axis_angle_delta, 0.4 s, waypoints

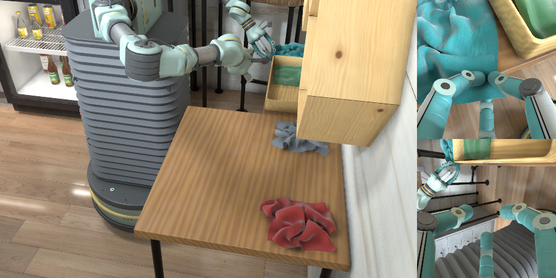R 481 -132 159, 12 77 -63, -44 -53 -73, 40, tips 0 -28 147, 24 14 147, -24 14 147. L 547 274 15, 66 -25 -71, 2 -94 35, 6, tips 0 11 147, 10 -6 147, -10 -5 147. Base. Camera 621 -1411 846, -16 77 -62, 98 21 0

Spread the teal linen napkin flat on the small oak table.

right position: 0.0 0.0 0.0; gripper: 4.1; index: -0.1 -0.1 0.0; middle: 0.0 0.0 0.0
left position: -0.1 0.0 0.1; gripper: 0.0; thumb: 0.0 -0.9 -0.1; index: -0.6 0.4 0.0; middle: 0.7 0.5 0.0
base: 0.0 0.0 0.0
